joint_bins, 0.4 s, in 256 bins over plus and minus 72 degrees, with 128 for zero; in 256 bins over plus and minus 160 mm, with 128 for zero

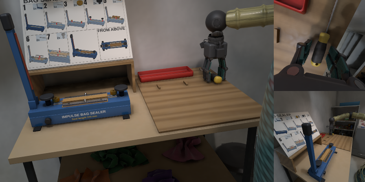R joints 127 85 49 114 -89 -85 63, 584 -545 32, 0 -1 -100, -57 -82 1, 56. Torso joints 533. Base. Camera 80 422 435, 66 -64 -40, -72 -69 -7

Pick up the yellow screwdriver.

128 128 128 128 128 128 128 0 128 128 128 128
